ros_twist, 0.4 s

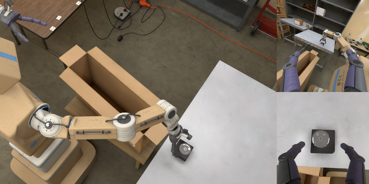R 363 -755 995, 1 -46 -89, -100 -2 1, 102, tips 0 -59 146, 0 59 147. L 278 10 1414, 19 -95 -26, -90 -27 34, 126, tips 0 75 146, 0 -74 147. Camera -148 -763 2411, 40 23 -89, 57 -82 5

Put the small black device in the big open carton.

right_twist: {linear: {x: 0.004, y: -0.022, z: -0.072}, angular: {x: 0.10, y: 0.00, z: 0.00}}
right_gripper: {position: 0.097}
right_thumb: {thumb_x: 0.000, thumb_y: 0.001, thumb_z: -0.002}
right_index: {index_x: 0.000, index_y: 0.011, index_z: -0.002}
left_twist: {linear: {x: 0.001, y: 0.000, z: 0.000}, angular: {x: 0.00, y: 0.00, z: 0.00}}
left_gripper: {position: 0.126}
left_thumb: {thumb_x: 0.000, thumb_y: 0.000, thumb_z: 0.000}
left_index: {index_x: 0.000, index_y: 0.000, index_z: 0.000}
